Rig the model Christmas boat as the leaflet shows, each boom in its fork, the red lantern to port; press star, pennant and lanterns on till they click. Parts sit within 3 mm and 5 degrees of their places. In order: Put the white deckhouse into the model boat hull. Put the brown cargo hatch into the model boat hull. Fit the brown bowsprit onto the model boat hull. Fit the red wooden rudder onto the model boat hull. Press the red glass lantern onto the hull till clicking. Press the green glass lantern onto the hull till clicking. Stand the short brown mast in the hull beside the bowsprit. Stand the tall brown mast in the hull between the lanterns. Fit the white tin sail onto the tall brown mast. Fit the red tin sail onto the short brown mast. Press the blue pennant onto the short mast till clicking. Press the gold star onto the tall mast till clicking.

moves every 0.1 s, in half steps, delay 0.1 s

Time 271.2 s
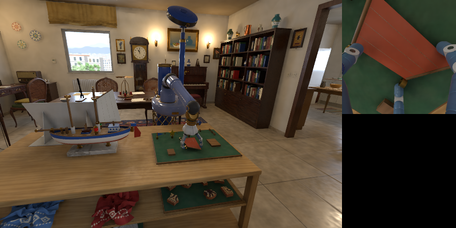C517 R534612472498598518526518405112t500428647i566536646m461522646e504521532

R496484508485500497500
R498480510479500496500
R497476513472500494500
R497472515468500493500
R494470518467500491500
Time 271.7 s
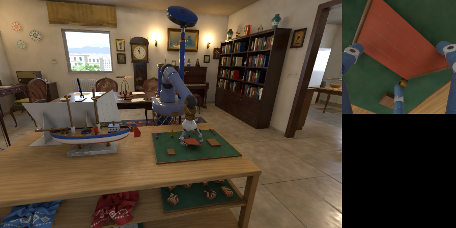C517 R534607474502600496527495404112t500428647i566536646m461522646e497502538

R495472519467500491500
R495472522465500492500
R496474524465498492500
R495476525468498493500
R495480525471500493500
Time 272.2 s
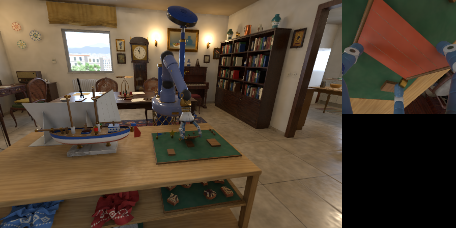C517 R533601478509594468526466409112t500428647i566536646m461523646e497485548

R496484524474500493500
R499488524476500496500
R498488523478500495500
R498486523475500495500
R495488522473500496500
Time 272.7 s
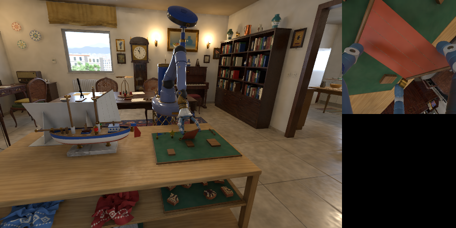C517 R532596484516582445523443421112t500428647i566536646m461523646e524476563

R494490521471500496500
R494492521467502494500e580534515
R494490521465502495500e573542510
R494486515465500495500
R493480511468500495500
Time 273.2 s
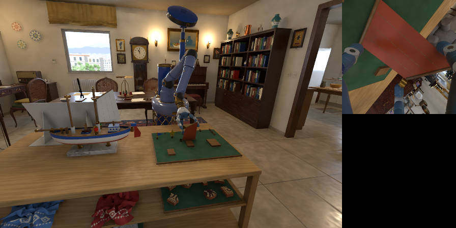C517 R531592488520562424519421441112t500428647i566536646m461523646e542482569

R494474505473500496500
R498470501479500496500
R500472497485500497500
R500472497490500498500
R500476497
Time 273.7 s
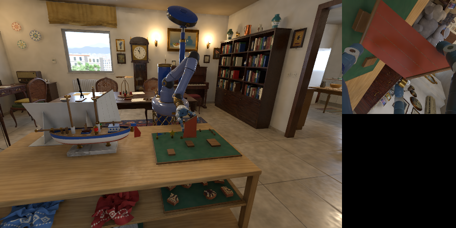C517 R531585488522548415516412455112t500428647i566536646m461523646e545483570

R500484497
R500492500
hold
hold
hold
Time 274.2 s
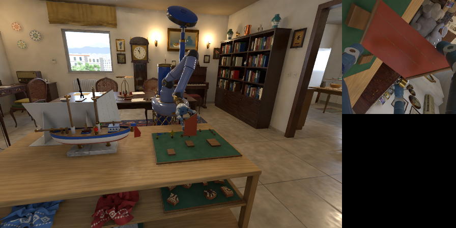C517 R531582487522547414516412456112t500428647i566536646m461523646e543481571

hold
hold
R498500501
R500500500
hold
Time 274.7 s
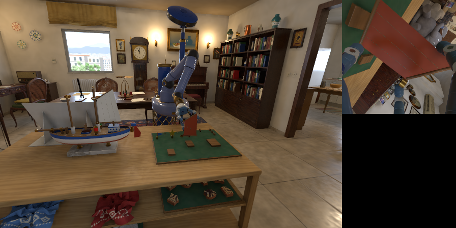C517 R531582487522547414516412456112t500428647i566536646m461523646e543481571

hold
hold
R492492499
R486482496
R477470491497502500500e486488501
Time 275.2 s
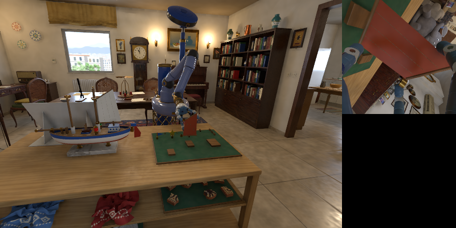C517 R530580486522547414516412456112t500428647i566536646m461523646e542480571

R470460486e478482502
R464450481497500500500e464472504
R455440477497500497500e453468505
R453436477497500497500
R451434475
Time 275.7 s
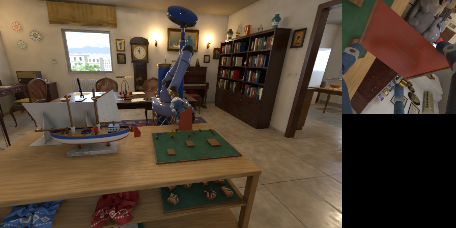C517 R519566480522545413514411458112t500428647i566536646m461523646e531471574

R452432472496500498500
R450432474
R451432475497500497500
R450432474
R450432474496500498500
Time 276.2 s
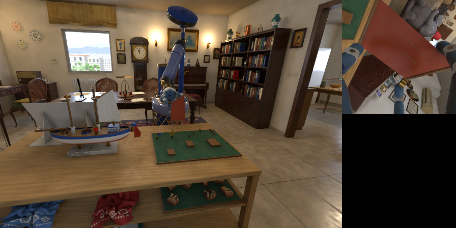C517 R506548472523542412513409460112t500428647i566536646m461523646e517463580

R451434475e475492505
R451432475496500498500
R450432474
R450432474496502498500
R453432474
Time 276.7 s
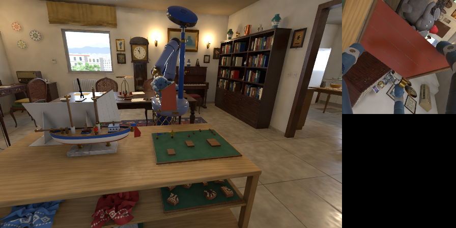C517 R494532465523540411512408462112t500428647i566536646m461523646e510460582

R453432474496500498500
R451434475496500498500
R451434475
R451432475496502498500e497512471
R451434475
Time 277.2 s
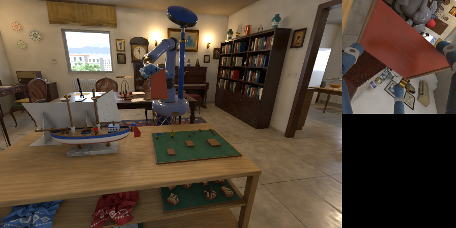C517 R480512457523537410510407464112t500428647i566536646m461523646e505460580

R454436476496500498500
R453438477496500498500
R457442479496502498500
R465450482
R474460487496500498500
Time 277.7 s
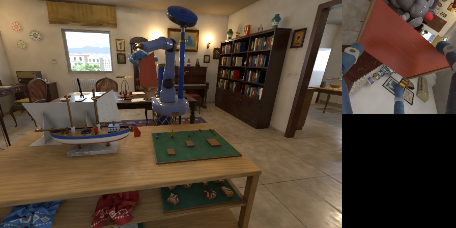C517 R468496450523535409509406466112t500428647i566536646m461523646e501464574

R481472492
R488482495497500500500
hold
hold
hold
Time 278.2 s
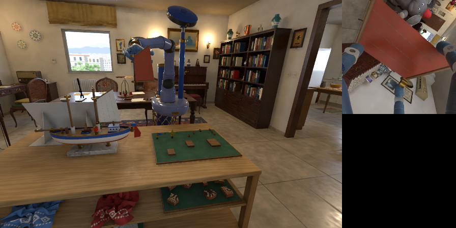C517 R466492448524534409509406467112t500428647i566536646m461523646e500465571

hold
hold
B499497500
B497492500
B495487500
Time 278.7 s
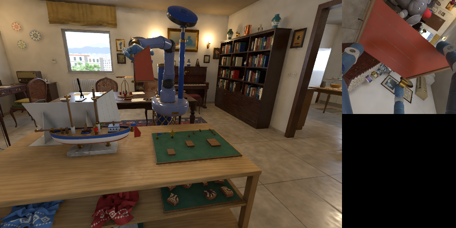C517 R464492448523534409509406467112t500428647i566536646m461523646e498465572

B493482500
B492477500
B490472501
B489467501
B487463500
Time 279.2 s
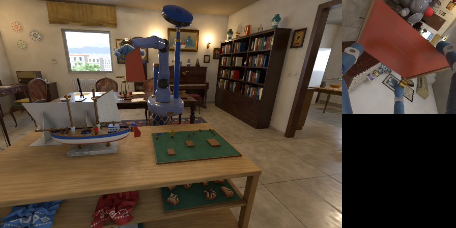C517 R451492450524534409509406467112t500428647i566536646m461523646e484463577

B486460500
B486457501
B485455501
B484453500
R498498507 B483453500
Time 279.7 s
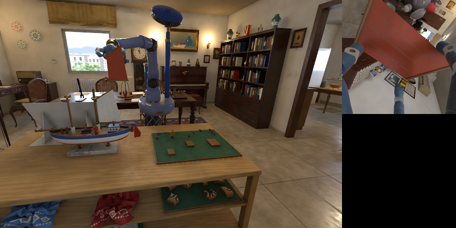C517 R426492454524534409508406467112t500428647i566536646m461523646e459463582

B483452500
B483453501
B483454501
B484455500
B485457500
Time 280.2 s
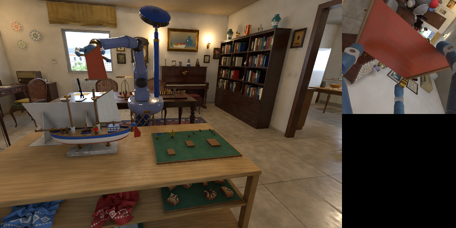C517 R400491459524534409509406467112t500428647i566536646m461523646e433463586

B485460500
B486464501
B488468501
R501500504 B490472500
B492477500
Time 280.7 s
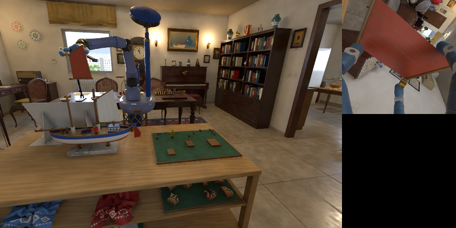C517 R381492461524534409509406467112t500428647i566536646m461523646e416463589

B494482500
B496488500
B497493500
hold
hold
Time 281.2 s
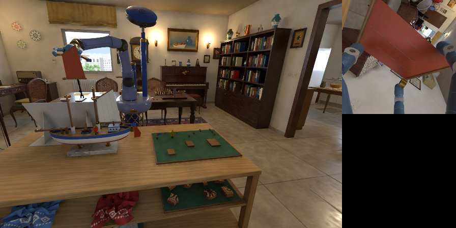C517 R374492463524534409509406467112t500428647i566536646m461523646e407463590

hold
hold
hold
R501510504
R501520504
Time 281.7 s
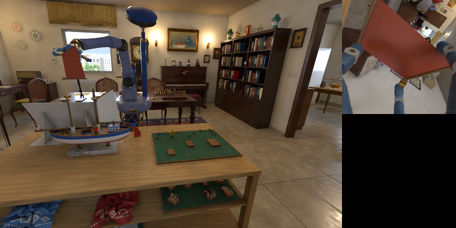C517 R374492463524534409509406467112t500428647i566536646m461523646e407463590

R499530506
R498538507
R497546505
R497550505
R497546505500502500500
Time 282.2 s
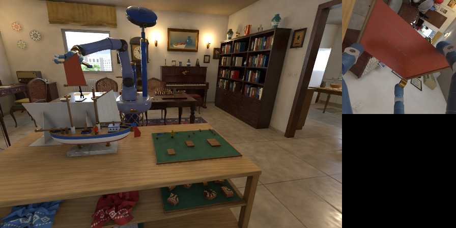C517 R374503463524534409509406468112t500428647i566536646m461523646e407464588

R497538505
R498526504
R498516504
R499508506
hold
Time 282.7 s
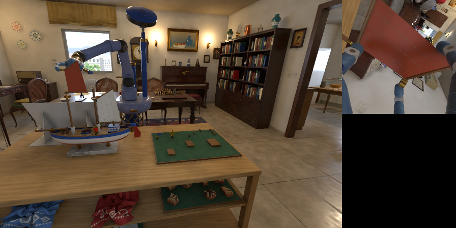C517 R373510463523534409508406467112t500428647i566536646m461523646e407465586

hold
hold
hold
hold
hold
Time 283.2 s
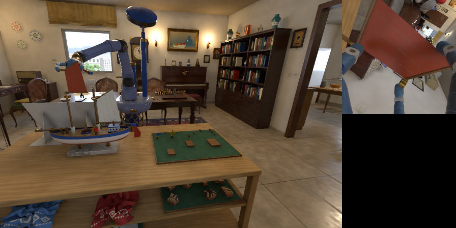C517 R373510463523534409508406467112t500428647i566536646m461523646e407465586

R499500506
hold
hold
hold
R501502502
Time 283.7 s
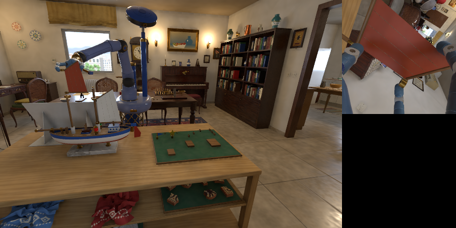C517 R373510463523534409508406467112t500428647i566536646m461523646e407465587

R502504499
R500504497
R500504497
R502506496
R503508497
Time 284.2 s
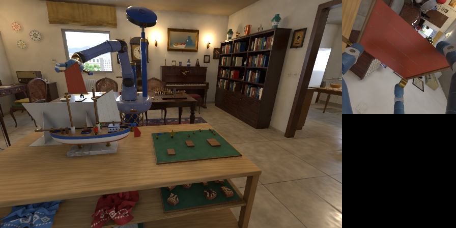C517 R374511461523534409508406467112t500428647i566536646m461523646e407466585

R501510502
R498508504
R498508504
R500508503500502500500
R501508504
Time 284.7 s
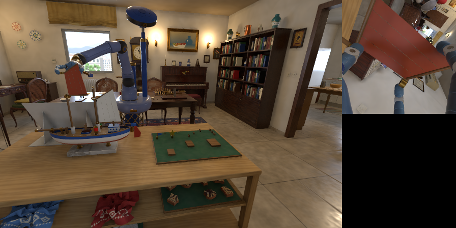C517 R374513461523534409508406467112t500428647i566536646m461523646e407466584

R499508506
hold
hold
hold
hold
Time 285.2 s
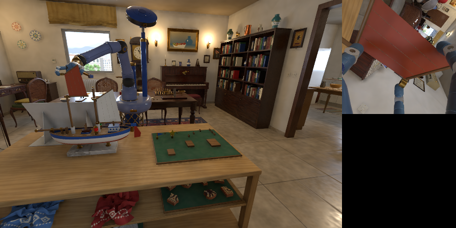C517 R374515461523534409508406467112t500428647i566536646m461523646e407467584

hold
hold
R501500504
R501502504
R501504504
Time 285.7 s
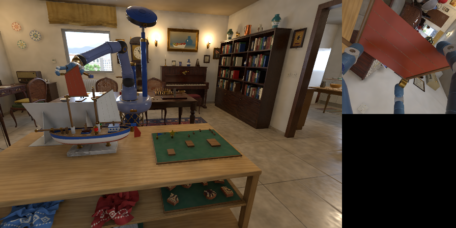C517 R374515461523534409508406467112t500428647i566536646m461523646e407467584

R498506504
R498506504
R499506506
hold
R500502503
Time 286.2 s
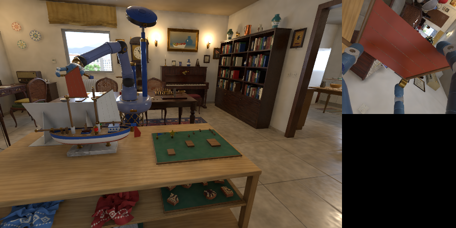C517 R374516461523534409508406467112t500428647i566536646m461523646e407467583

hold
hold
hold
R499516506
R499534506
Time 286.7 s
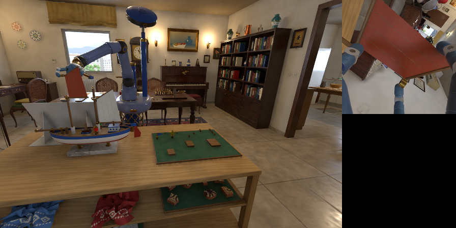C517 R374517461523534409508406467112t500428647i566536646m461523646e407467583

R499544506
R498544507e506538451
R498544507
R501546507
R499546508
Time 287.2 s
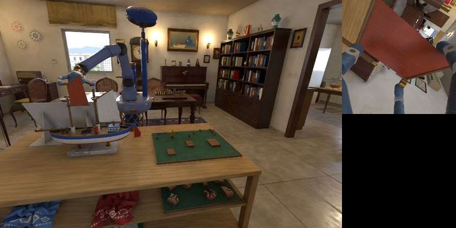C517 R374530461523534409508406467112t500428647i566536646m461523646e408471578

R498544510
R498538507
R499532506
R499518506
hold
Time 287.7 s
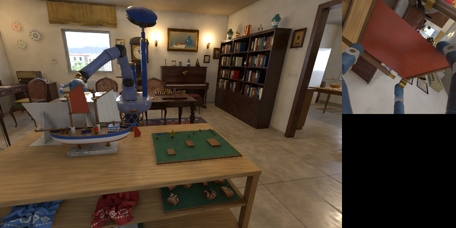C517 R374539462523534409508406467112t500428647i566536646m461523646e407474574

hold
hold
R499506508500500503500
R499512511500498503500
R500514510
R499512506
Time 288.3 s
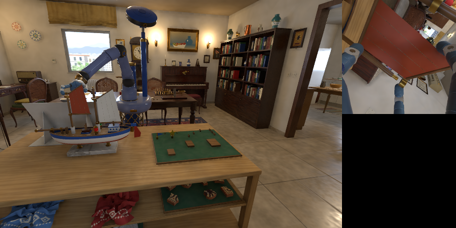C517 R374540463523534409509406467112t500428647i566536646m461523646e407474574

R500510503
R498510504
R498510504
R498508504
hold
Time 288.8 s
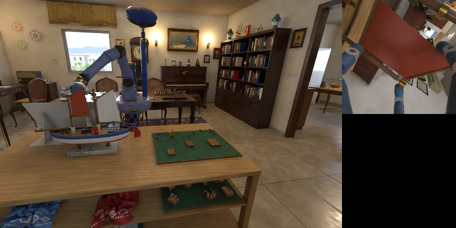C517 R374543463523534409509406467112t500428647i566536646m461523646e407475573

hold
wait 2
R500502503
R500504503
hold
R498504504
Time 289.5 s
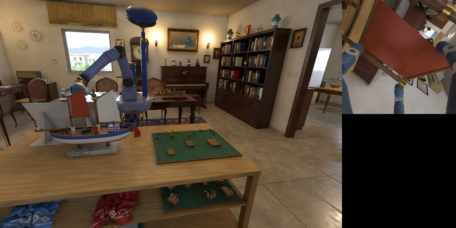C517 R374544463523534409509406467112t500428647i566536646m461523646e407476572

R498506504
R500506503
R501506504
hold
hold
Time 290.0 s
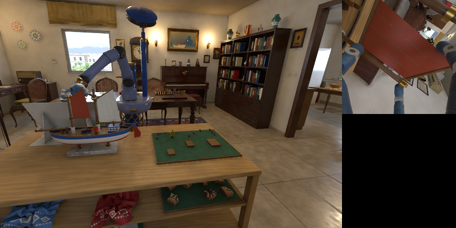C517 R374545463523534409509406467112t500428647i566536646m461523646e407476572

hold
R498502504511498501500
R498504504524498504500e510520481
R498504504529498507500
R499504506532496507500
R497504505533496506500
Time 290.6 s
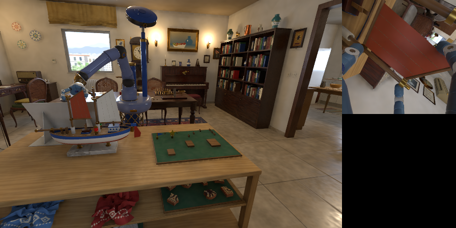C517 R374547464523550416513413452112t500428647i566536646m461523646e408475573

R495506507532496507500
R497506505526498507500
R498504507522498505500
hold
R501500504504500502500
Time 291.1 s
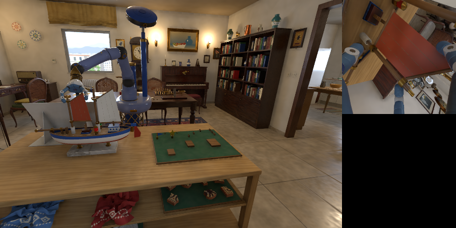C517 R373548465522570432519428433112t500428647i566536646m461523646e409478570

hold
hold
R498500504
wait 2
R498504504
R500510503500498497500
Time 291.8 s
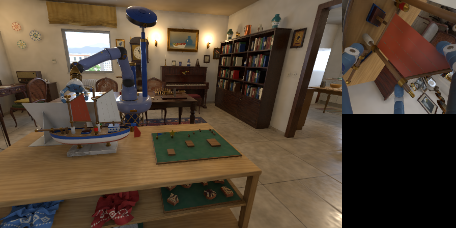C517 R373548465522570432519429432112t500428647i566536646m461523646e410478570

R500512503
R498512501
R498512504
R498512504
R498510504
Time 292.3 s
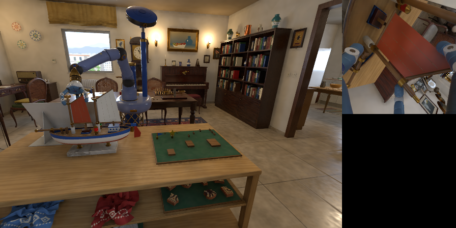C517 R373552464523570433519429432112t500428647i566536646m461523646e409479569

R499510506
R499512506
R498512504
R500512503
R501508504
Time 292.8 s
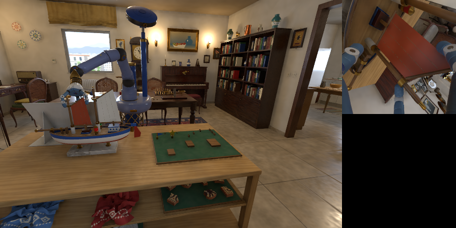C517 R373555464523570433519429432112t500428647i566536646m461523646e409480568

hold
R500500503
hold
hold
hold
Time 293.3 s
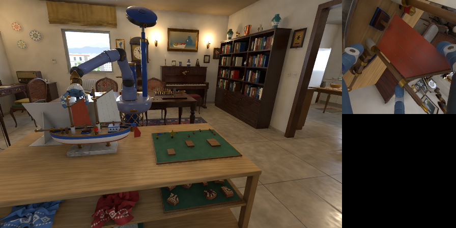C517 R373555464523570433519429432113t500428647i566537646m461524646e409480568

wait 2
Ri499499502m491505500
Ri497498502
R498500504i497498502m491505500
Ri499500501m494503500
Ri501501501m499501500
Ri503502500m501500500
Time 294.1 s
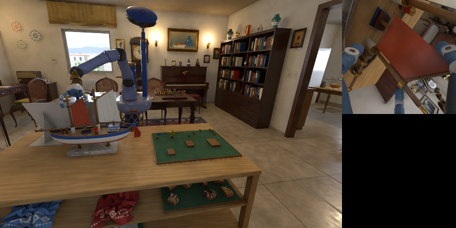C517 R373555464523570433519429432120t500428647i566536648m451530646e409480568

Rt500501500i505503498m502499500
Ri505503498
Ri504503498m500499500
hold
Ri501502500
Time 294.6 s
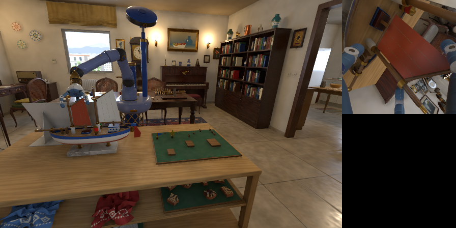C517 R373555464523570433519429432123t500429647i571540646m452529646e409480568

hold
hold
R499484508
R499466514
R500448518
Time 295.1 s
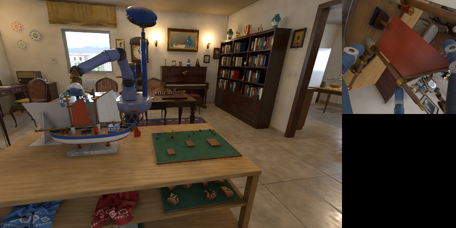C517 R373553465523570433519429432124t500429647i572541646m452528646e409480568

R499440521
R501442520
R500450518
R499470511
hold
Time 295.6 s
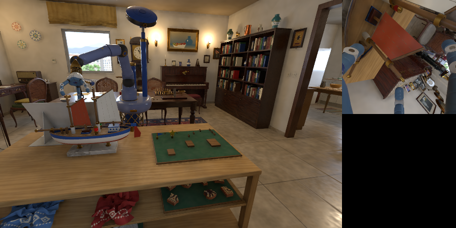C517 R373538469523570433519429432124t500429647i572541646m452528646e410473576

hold
hold
R505478519488492502500t500504500i496498501m503498501
R511456532478484505500t500510500i491495501m508495501
R516436549468478508500t500513500i489494500m511493500
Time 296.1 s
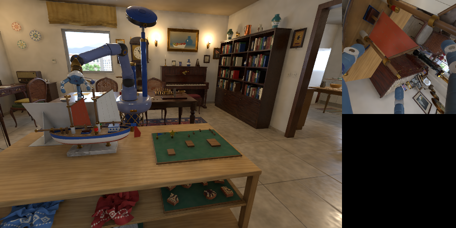C517 R374533472526565429524424439116t500433647i568539647m455527647e409469581

R522426555460474512500i491495499m510494500
R528424560454472517500t500506500i491495499m510494500
R537432561452472524500t500504500i490495500m510494500
R553464555454470535500t500505500i489494500m504497500
R569500550457468543500t500507500i489494500m504497500
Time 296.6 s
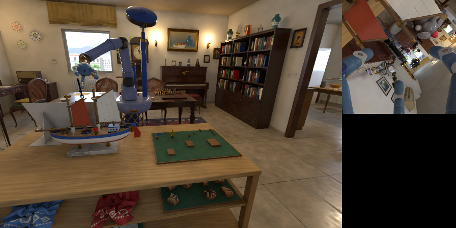C517 R384516486536539415551416483084t500445647i552530647m469518647e405457604

R576536536469468544500t500509500i490494500
R577558525479470543500t500509500i490494500
R576570518483472545500t500512500i490494500e537520444
R575574519484472547500t500512500i490494500m501500500e543522439
R575574519484472547500t500511500i490494500
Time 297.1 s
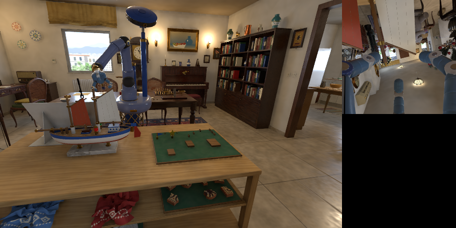C517 R403529492543535417578440515063t500459647i538522647m471516647e407456606

R575572519484470547500t500506500i495497500
R575572519484468550500i496497500
R575572519483466552500t500502499m502499499
R574572517480466555500t500501500i497498500m500501500
R574572517479464553500m499500500e571544439
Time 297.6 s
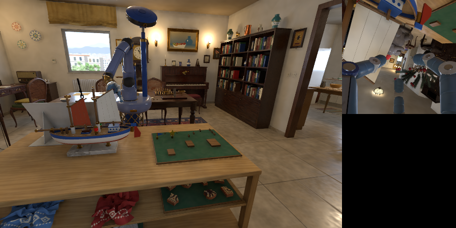C517 R425551497548545425586490549050t500468646i530517647m472516646e418461597

R575572519477460555500t500499500m499500500e578548441
R576572518476458556500e581552447
R574572517476458556500e584558452
R574572517476456556500e589564458
R575572519473454556500
